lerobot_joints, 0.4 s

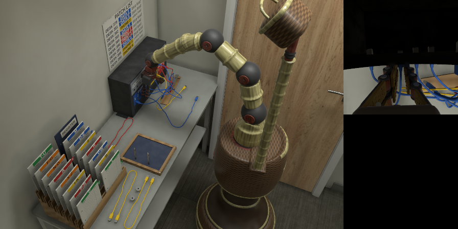R joints 19 17 33 81 1 38 -7, 661 -207 916, 20 -5 -98, -21 -98 1, 13. Torso joints 167. Camera 165 1292 2308, 16 -69 -71, -98 -22 0
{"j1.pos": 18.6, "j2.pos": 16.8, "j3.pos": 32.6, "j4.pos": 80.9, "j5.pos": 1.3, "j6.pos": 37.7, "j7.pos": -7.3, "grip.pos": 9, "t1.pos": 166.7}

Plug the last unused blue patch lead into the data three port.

{"j1.pos": 18.4, "j2.pos": 18.5, "j3.pos": 31.8, "j4.pos": 78.9, "j5.pos": 1.3, "j6.pos": 38.6, "j7.pos": -7.1, "grip.pos": 0, "t1.pos": 166.6}
